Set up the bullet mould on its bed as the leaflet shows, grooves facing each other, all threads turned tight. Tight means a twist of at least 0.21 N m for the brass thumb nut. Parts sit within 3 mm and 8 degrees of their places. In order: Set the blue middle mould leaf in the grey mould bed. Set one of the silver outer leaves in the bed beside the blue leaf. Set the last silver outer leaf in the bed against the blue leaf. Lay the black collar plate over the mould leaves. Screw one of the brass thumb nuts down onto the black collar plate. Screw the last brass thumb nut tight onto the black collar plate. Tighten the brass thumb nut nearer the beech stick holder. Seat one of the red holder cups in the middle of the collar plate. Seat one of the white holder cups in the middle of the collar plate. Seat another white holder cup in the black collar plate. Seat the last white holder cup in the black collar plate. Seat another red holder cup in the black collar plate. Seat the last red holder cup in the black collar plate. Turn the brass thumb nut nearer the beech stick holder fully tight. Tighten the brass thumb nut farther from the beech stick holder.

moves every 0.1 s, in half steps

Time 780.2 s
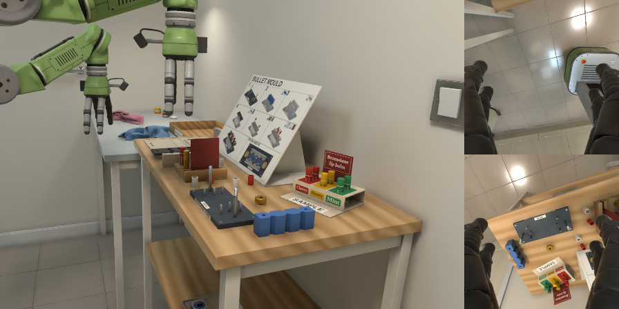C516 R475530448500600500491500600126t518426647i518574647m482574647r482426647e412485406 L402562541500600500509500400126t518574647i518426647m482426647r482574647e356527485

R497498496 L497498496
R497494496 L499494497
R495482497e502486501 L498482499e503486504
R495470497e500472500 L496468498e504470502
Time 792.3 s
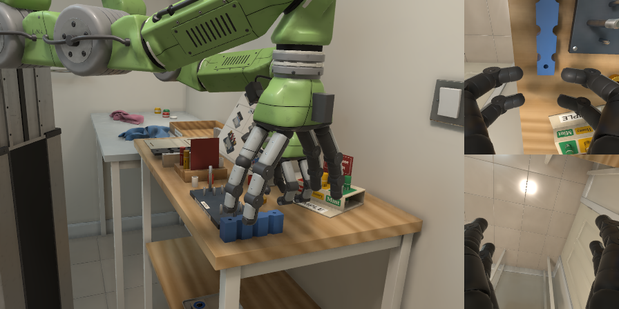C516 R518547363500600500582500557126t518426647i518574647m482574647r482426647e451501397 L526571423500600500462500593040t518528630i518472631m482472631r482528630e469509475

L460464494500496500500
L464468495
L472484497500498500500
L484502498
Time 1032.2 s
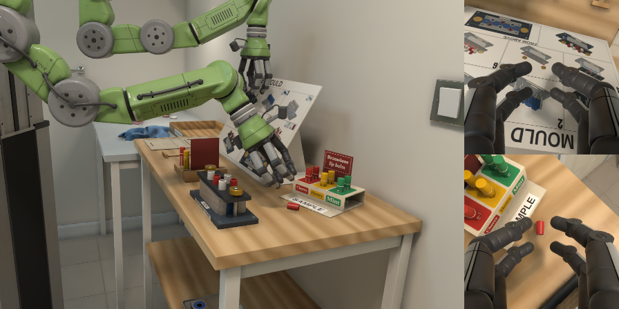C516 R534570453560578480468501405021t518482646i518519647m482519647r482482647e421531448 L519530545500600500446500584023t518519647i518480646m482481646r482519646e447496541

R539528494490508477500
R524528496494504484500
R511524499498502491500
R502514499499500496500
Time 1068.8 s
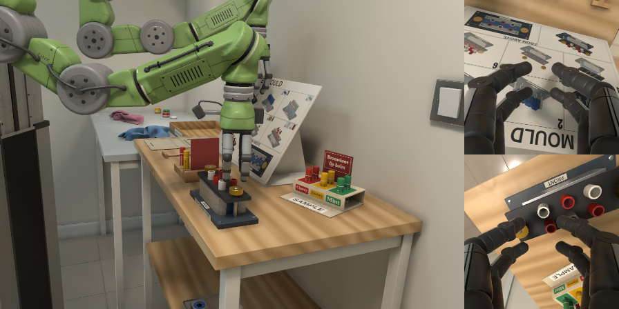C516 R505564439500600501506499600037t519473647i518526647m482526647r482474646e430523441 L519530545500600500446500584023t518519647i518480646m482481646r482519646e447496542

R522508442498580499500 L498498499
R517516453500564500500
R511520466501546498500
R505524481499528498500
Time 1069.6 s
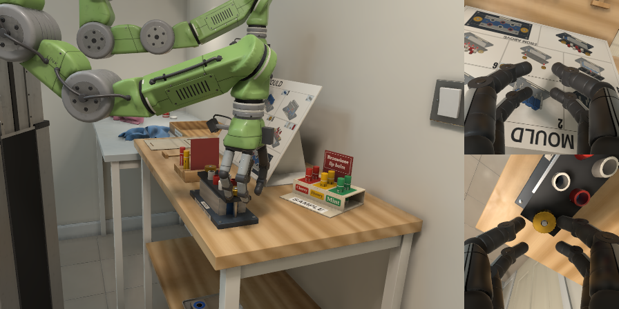C516 R509570429500600500550500587037t519473647i518526647m482526647r482474646e434526437 L519530545500600500446500584023t518519647i518480646m482481646r482519646e447496542

R499500504t500505500i500494500m500495500r500504500
R498500508
Rt500505500r500504500
Rt500505500i500494499m500495500r500504500
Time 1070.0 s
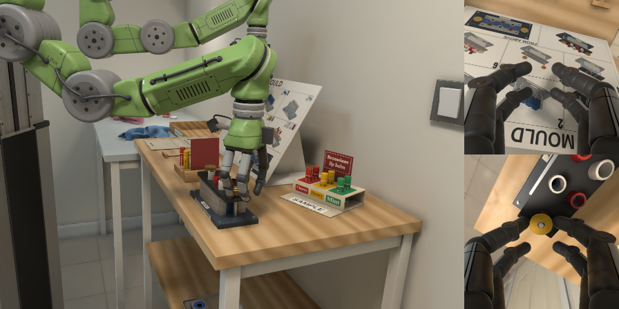C516 R509570430500600500550500587027t519478647i518521647m482522646r482478646e434526438 L519530545500600500446500584023t518519647i518480646m482481646r482519646e447496542

Rt500505500i500494499m500495500r500504500
Rt499500500i500499499m500495500r500504500
Rt500499499m500495500r500504500
Rm500495500r500504500
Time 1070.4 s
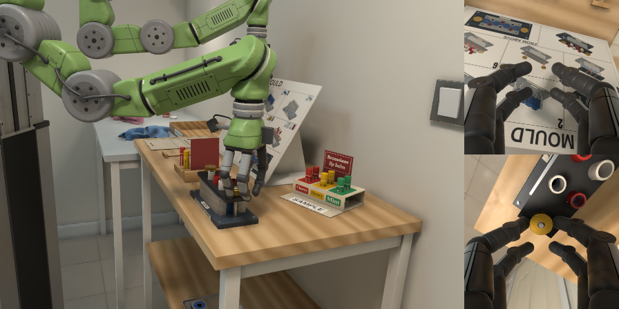C516 R509570430500600500550500587026t518478647i518521647m482516647r482482646e434526438 L519530545500600500446500584023t518519647i518480646m482481646r482519646e447496542

Ri500499500m500495500r500504500
Rm500495500r500504500
Rt500499500i500499500m500495500r500504500
Rm500495500r500504500
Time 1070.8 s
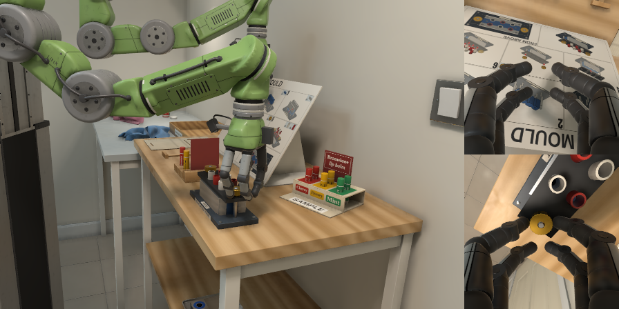C516 R509570430500600500550500587027t518478646i518521647m482511647r482486646e434526438 L519530545500600500446500584023t518519647i518480646m482481646r482519646e447496542

Rm500495500r500504500
Ri500500499m500495500r500504500
Rt500499500m500495500r500504500
Rm500497500r500505500
Rr500505500
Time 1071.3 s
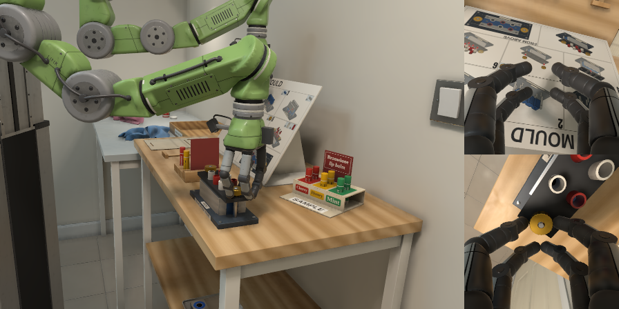C516 R509570430500600500550500587029t518477646i518522646m482505647r482491647e434526438 L519530545500600500446500584023t518519647i518480646m482481646r482519646e447496542

Ri500501500r500503499
Rt500510497i500485496m500484492r500514493
Rt500521492i500471487m500470481r500528482
Rt500527488i500462479m500462471r500536474
Ri500464480
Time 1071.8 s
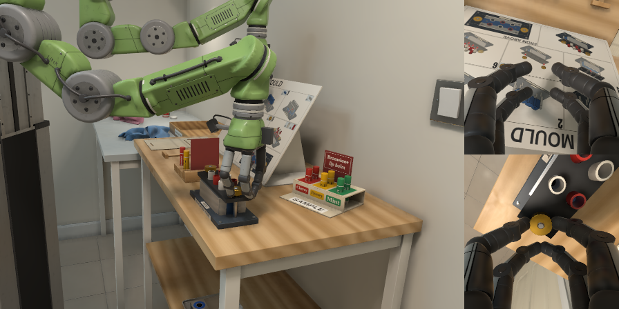C516 R509570431500600500550500587021t519481645i518518645m482503646r482494645e434526438 L519530545500600500446500584023t518519647i518480646m482481646r482519646e447496542

Ri500464480m500463472
R499496498501504498500m500463473
R499496496501522498500i500464480
R496498493500540500500
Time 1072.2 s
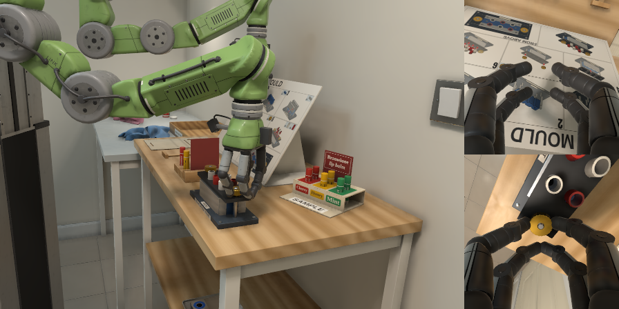C516 R509570430500600500559500581020t518481645i518518645m482503646r482494645e434527438 L519530545500600500446500584023t518519647i518480646m482481646r482519646e447496542

R494498492500550500500
R494498492500552500500
R491498494500552500500t500521490i500468483m500466476r500533478
R491496495500548500500t501523489i500467482m500465475r500534477
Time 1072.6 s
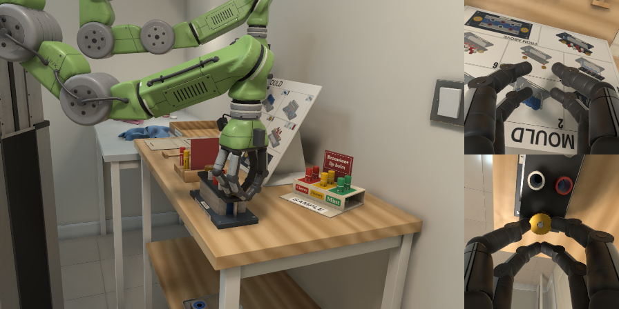C516 R508570429500600500585500553019t517482645i518517645m482503646r482494645e433528437 L519531545500600500446500584023t518519647i518480646m482481646r482519646e447496542

R492498498500530500500t501524489i500465481m500463473r500536475
hold
hold
R494498498500520500500
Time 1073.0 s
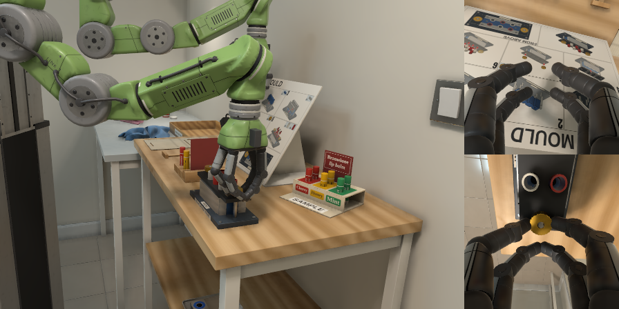C516 R507570429500600500589500545019t517482645i518517645m482503646r482494645e433528437 L519530545500600500446500584023t518519647i518480646m482481646r482519646e447496542

R492498498500534500500
R494498498500526500500
R497498497
hold
hold
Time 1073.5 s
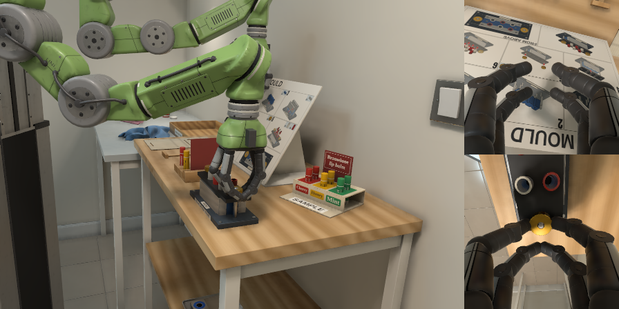C516 R507570429500600500595500532020t517482645i518518645m482503646r482494645e433528437 L519530545500600500446500584023t518519647i518480646m482481646r482519646e447496542

R494498498500520500500t502524488i499465480
R492498498501534498500i499465480
R492498498501526498500i498465480
R494498498500512500500i498465480
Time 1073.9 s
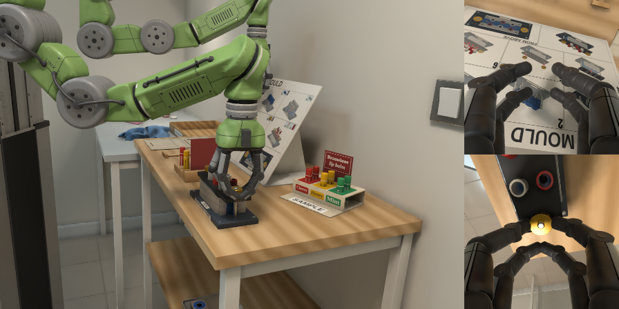C516 R506570428501600500598499518020t517482645i518518645m482503646r482494645e432529437 L519530545500600500446500584023t518519647i518480646m482481646r482519646e447496542

Ri498464480
Ri498464480
Rt501519492i498472487m500471481r500528483
Rt501507498i499490497m500489495r500510496
Rt500499500i500501500m500501500r500499500
Rt501499500m500501500
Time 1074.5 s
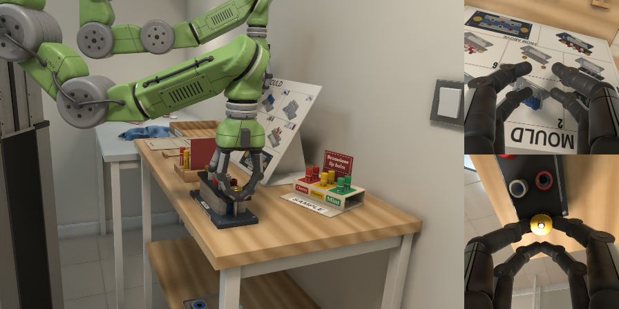C516 R506570428500600500599500517023t516481646i518519646m482504647r482493646e432529437 L519530545500600500446500584023t518519647i518480646m482481646r482519646e447496542

Rt500498500i500501500m500501500r500499500
Rt500498499i500501499m500501499r500499499
Rt500494500i500504500m500506499r500493500
Rt501492501i500507500m500513500r500486500
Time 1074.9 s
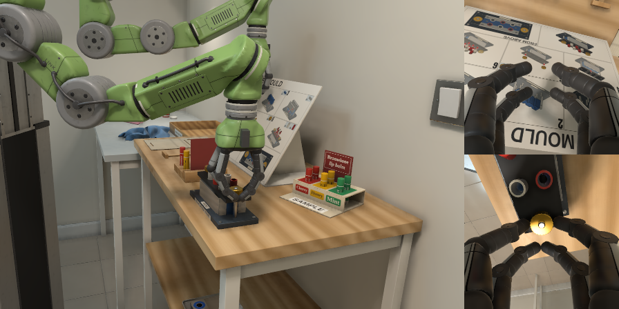C516 R506570428500600500599500516029t517478645i518522646m482507646r482490646e432529437 L519530545500600500446500584023t518519647i518480646m482481646r482519646e447496542

Rt501494502i500507501m500518501r500485501
Rt501498501i500503501
Rt501502500i500499500m500509500
Rt501503500i500497500
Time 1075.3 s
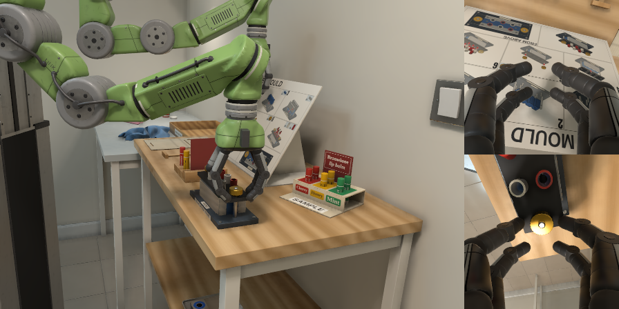C516 R506570428500600500599500516039t518472647i518528647m482523647r482476647e432529437 L519530545500600500446500584023t518519647i518480646m482481646r482519646e447496541

R498496499
R498484499
R497472497
R491458487500504500500
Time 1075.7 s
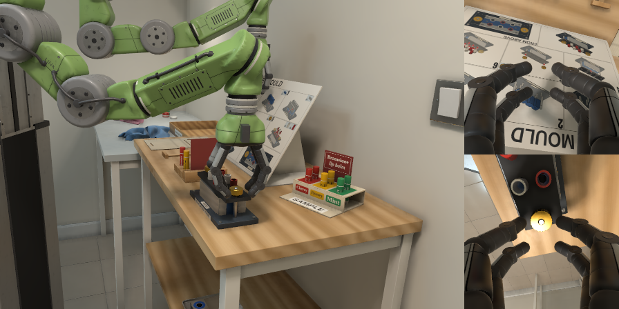C516 R506567428500600500599500516034t518475647i518525646m482525647r482475647e432528437 L519530545500600500446500584023t518519647i518480646m482481646r482519646e447496542

R483448473500510500500t500497500i500503500m500503500r500497500
R472440449500516500500t500495500i500505500m500505500r500495500
R463438430502520501500r500495500
R457442422502522501500
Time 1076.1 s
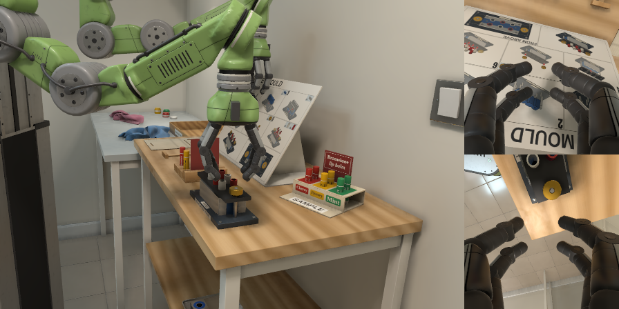C516 R501555418501600500600499505042t518471647i518529646m482529647r482472647e430521433 L519531545500600500446500584023t518519647i518480646m482481646r482519646e447496542

R459446423499522502500
R466454433498518501500
R473464447498514499500
R480476466500510500500
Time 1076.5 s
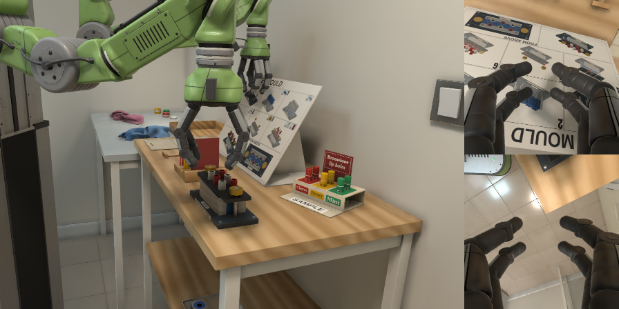C516 R493546403501600500600499491044t518470647i518530646m482530647r482470647e425511429 L519530545500600500446500584023t518519647i518480646m482481646r482519646e447496542

R487484478499508502500
R492492490
Re493482502
hold
R498498501
